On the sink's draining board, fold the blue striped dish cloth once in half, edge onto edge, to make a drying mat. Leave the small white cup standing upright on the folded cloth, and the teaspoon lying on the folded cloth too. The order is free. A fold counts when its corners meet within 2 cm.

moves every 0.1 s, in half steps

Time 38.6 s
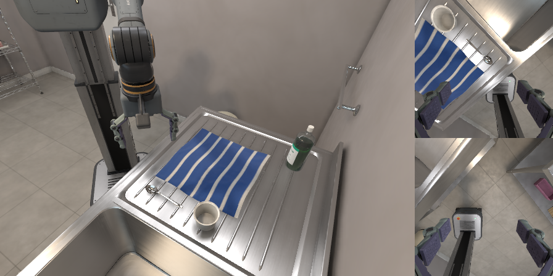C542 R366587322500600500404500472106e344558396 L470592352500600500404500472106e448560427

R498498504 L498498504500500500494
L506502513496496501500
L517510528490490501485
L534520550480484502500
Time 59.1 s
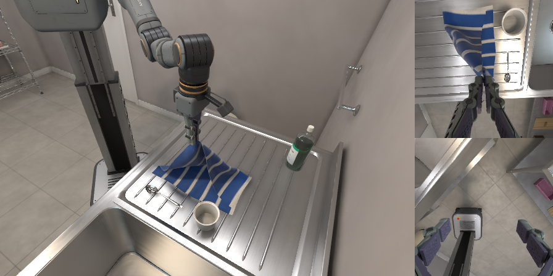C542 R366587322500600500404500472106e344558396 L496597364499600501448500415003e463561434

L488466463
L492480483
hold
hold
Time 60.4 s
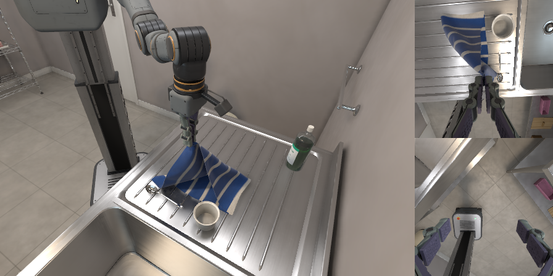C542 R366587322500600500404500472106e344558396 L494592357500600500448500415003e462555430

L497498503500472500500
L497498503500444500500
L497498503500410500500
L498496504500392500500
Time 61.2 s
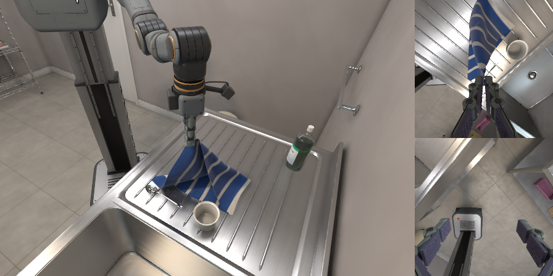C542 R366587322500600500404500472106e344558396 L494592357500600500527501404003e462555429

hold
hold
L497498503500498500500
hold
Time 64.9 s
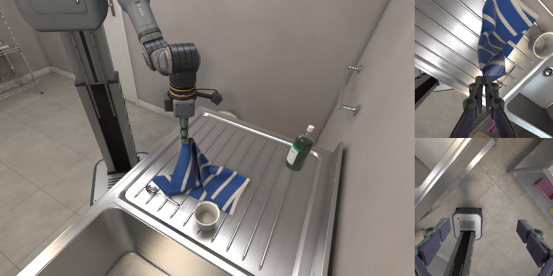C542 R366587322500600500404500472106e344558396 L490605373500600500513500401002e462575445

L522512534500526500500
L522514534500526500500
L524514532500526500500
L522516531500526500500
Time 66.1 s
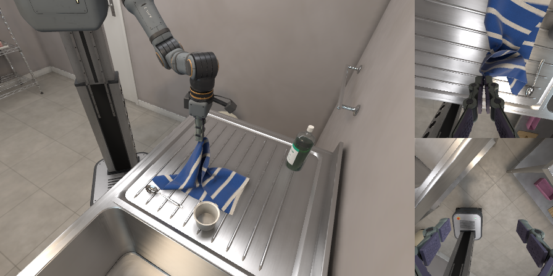C542 R366587322500600500404500472106e344558396 L501615386500600500472500404002e470578459

L521528527499526499500
L521528527499526499500
L520530525500526500500
L520530525500526500500
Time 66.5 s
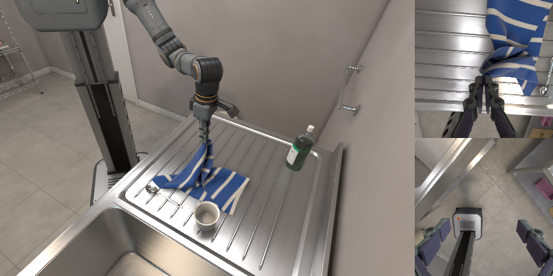C542 R366587322500600500404500472106e344558396 L505620390500600500459500409002e473579463

L520532525500524500500
L520532522500524500500
L520534522499524499500
L520538522500526500500
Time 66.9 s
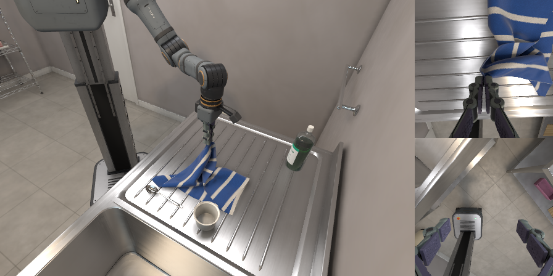C542 R366587322500600500404500472106e344558396 L508625393500600500447500415002e474579467

L519540521499526499500
L519542521500526500500
L517540519499524499500
L516534518500520500500
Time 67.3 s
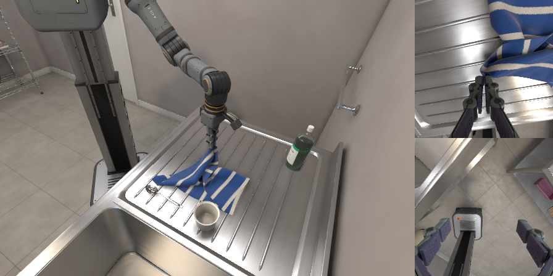C542 R366587322500600500404500472106e344558396 L512632396499600500436500423002e475580469

L511522512500514500500
hold
hold
hold
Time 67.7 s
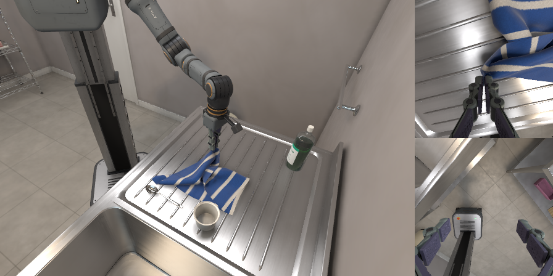C542 R366587322500600500404500472106e344558396 L513635397499600500431500427002e475580470

hold
hold
hold
hold
L497498500
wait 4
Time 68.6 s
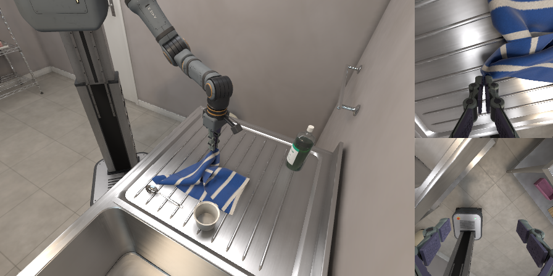C542 R366587322500600500404500472106e344558396 L513635397499600500431500427002e475580469

L497500511499506499500
L495504521500512497500
L493508528500518497500
L491512532500518500500
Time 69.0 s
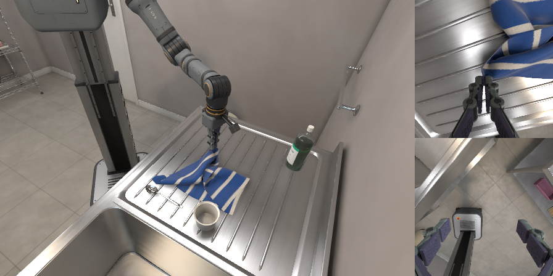C542 R366587322500600500404500472106e344558396 L513636400501600500427500432002e475580472

L493512531500518500500
L496514528500518500500
L497516524500518500500
L497518521500516500500
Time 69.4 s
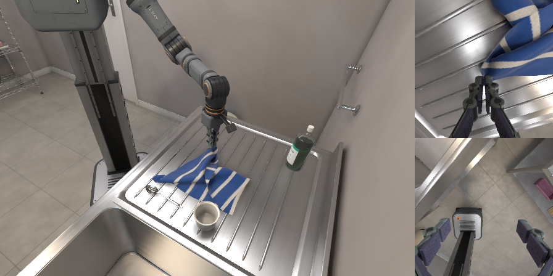C542 R366587322500600500404500472106e344558396 L512639404500600500421500439002e476581477

L498520518500516500500
L501520516499514499510
L501514513499510499507
L504508510500506500512
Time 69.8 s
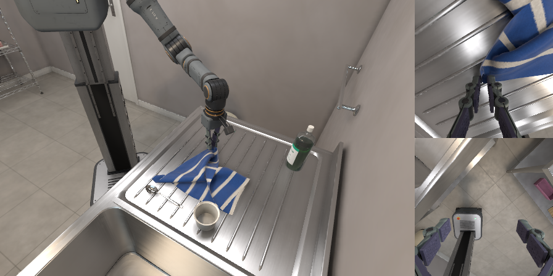C542 R366587322500600500404500472106e344558396 L513642406500600500417500445012e476582479

L505500509
L508498509500500500515
L508496509
L508498509500500500511
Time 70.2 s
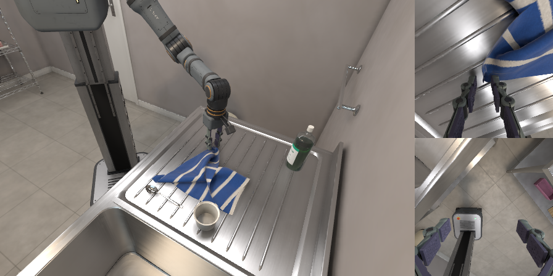C542 R366587322500600500404500472106e344558396 L514643407500600500416500445026e476581480

L507496507
L507494507
L507480507
L508462509
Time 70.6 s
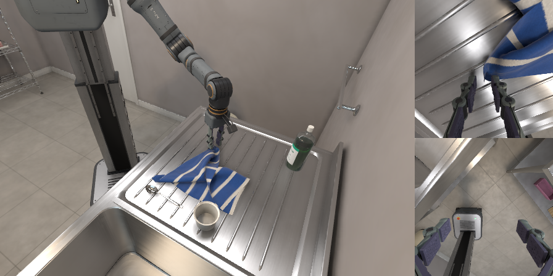C542 R366587322500600500404500472106e344558396 L516641408500600500416500445026e477580480

L504440507
L497424500499498499493
L478426482
L458438462500494500488
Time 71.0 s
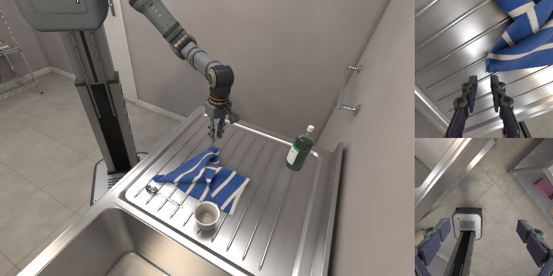C542 R366587322500600500404500472106e344558396 L516632408501600499417500445023e480578482

L441460443500492500500
L430478431500490500495
L425492425500490500500
L422496425500490500500
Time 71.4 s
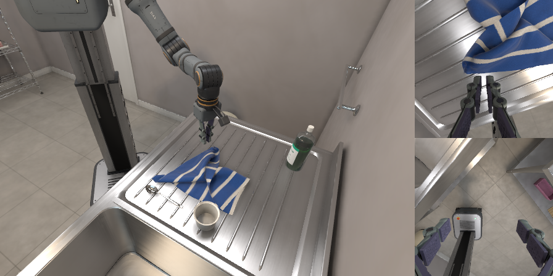C542 R366587322500600500404500472106e344558396 L506628398501600499419500441008e474581473

L420498426500490500500
L422496428500490500492
L433498437500492500500
L445498447500494500500
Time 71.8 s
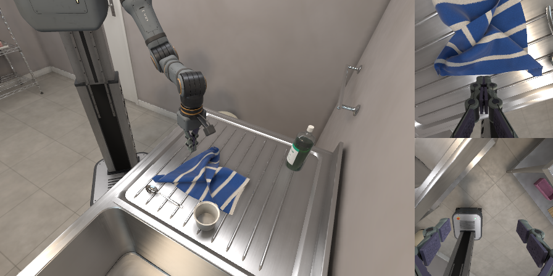C542 R366587322500600500404500472106e344558396 L493628385501600500423500436000e464583461

L465498467
hold
hold
hold
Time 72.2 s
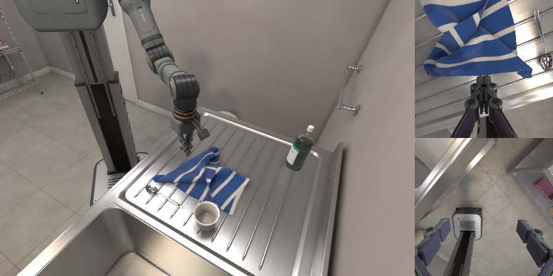C542 R366587322500600500404500472106e344558396 L490628382501600500424501436000e461583457

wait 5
L500498503
hold
hold
hold
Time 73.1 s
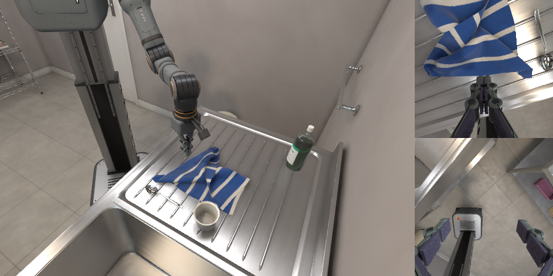C542 R366587322500600500404500472106e344558396 L490628382500600500424500436000e461583457

L494522503500496500500
L490546504500494500500
L486568505500490500500
L486572505500490500500
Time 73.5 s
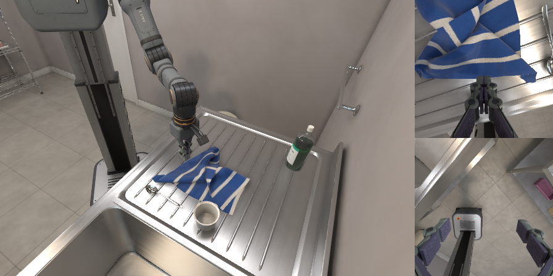C542 R366587322500600500404500472106e344558396 L489635382500600500426500433000e459584458

L488564505
L490552504
L494532503
hold
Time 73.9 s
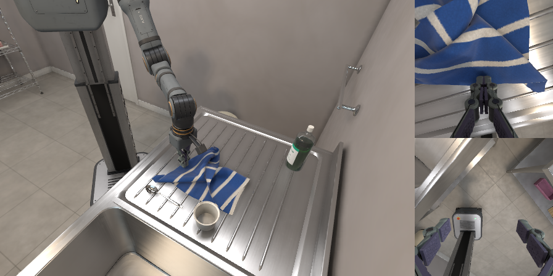C542 R366587322500600500404500472106e344558396 L488643382500600500427500431000e457585458

L500504503
hold
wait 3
L499498501
L499500501
